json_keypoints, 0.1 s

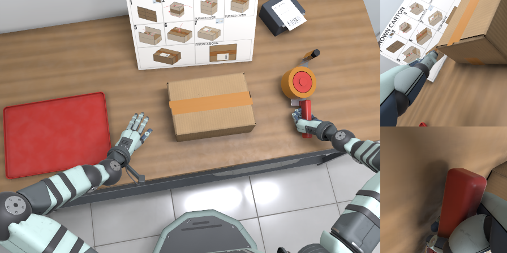R 533 -380 23, 82 -19 -54, -2 93 -36, 5, tips 13 26 103, 17 44 105, 2 43 104, -10 48 100. L 468 197 121, 15 -6 -99, -90 41 -16, 25, tips 46 -87 63, 22 -120 81, 3 -129 85, -14 -120 84. Base. Camera 213 64 1222, 25 -3 -97, -11 -99 1
{"right": {"points": [434.0, -357.3, 87.3, 533.0, -391.4, 27.3, 532.5, -368.3, 18.5], "thumb": [13.2, 26.3, 103.3], "index": [16.9, 44.0, 104.9], "middle": [2.1, 43.1, 104.5], "ring": [-10.1, 48.4, 99.5]}, "left": {"points": [450.1, 204.1, 239.9, 448.0, 206.4, 117.8, 488.3, 188.2, 125.0], "thumb": [46.3, -87.1, 62.6], "index": [22.2, -120.2, 81.5], "middle": [3.4, -128.7, 85.3], "ring": [-14.4, -120.1, 84.2]}, "base": [0.0, 0.0, 0.000]}

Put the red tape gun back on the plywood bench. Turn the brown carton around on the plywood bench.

{"right": {"points": [433.0, -357.1, 87.4, 532.6, -391.1, 28.4, 532.2, -368.2, 19.7], "thumb": [12.7, 26.5, 102.8], "index": [16.8, 43.0, 103.5], "middle": [1.8, 43.0, 103.4], "ring": [-10.0, 48.9, 99.2]}, "left": {"points": [449.8, 204.3, 239.9, 447.8, 206.5, 117.9, 488.0, 188.4, 125.1], "thumb": [45.8, -87.2, 62.6], "index": [22.1, -120.0, 82.0], "middle": [3.4, -128.8, 85.3], "ring": [-14.9, -121.5, 81.9]}, "base": [-0.1, -0.1, 0.000]}
